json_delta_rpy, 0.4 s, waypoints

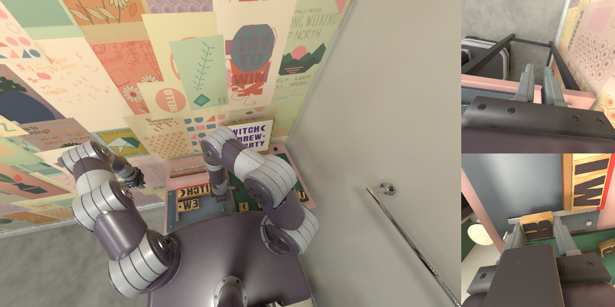R 310 -19 70, 0 0 -100, 100 1 0, 49. L 468 407 84, 0 0 -100, 100 0 0, 17. Base. Head -12 54. Camera 14 -12 900, 57 -12 -81, -20 -98 0

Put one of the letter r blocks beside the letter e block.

{"right": {"position": {"x": 10.4, "y": 98.0, "z": 0.4}, "rotation": {"roll": -0.2, "pitch": 0.0, "yaw": -0.5}, "grip": 0.42}, "left": {"position": {"x": -0.2, "y": 0.0, "z": 0.0}}, "base": {"forward": 0.1, "left": 0.0, "turn_left": 0.0}}
